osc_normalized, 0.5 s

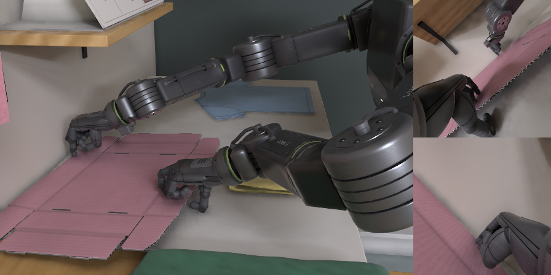R 748 7 14, 40 2 -91, 91 5 40, 0, tips 18 37 68, 14 41 105, 5 37 62, -8 34 56, -19 32 51. L 484 190 12, 40 -6 -91, -91 12 -40, 27, tips 13 -12 91, 13 -67 92, 5 -37 63, -8 -34 56, -18 -33 50. Base. Camera 326 925 429, 13 -92 -37, -99 -14 -1

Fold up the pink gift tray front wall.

[0.000, 0.000, 0.000, 0.000, 0.000, 0.000, 1.00, 0.000, 0.000, 0.000, 0.001, -0.010, -0.002, 0.000, 0.000, 0.000, 0.000, 0.000, 0.000, 0.000, 0.000, 0.000, 0.072, 0.005, -0.002, 0.000, 0.000, 0.000, 0.32, 0.000, 0.000, 0.000, 0.000, 0.000, 0.000, 0.000, 0.000, 0.000, 0.000, 0.000, 0.000, 0.000, 0.000, 0.000, 0.000, 0.000, 0.000]
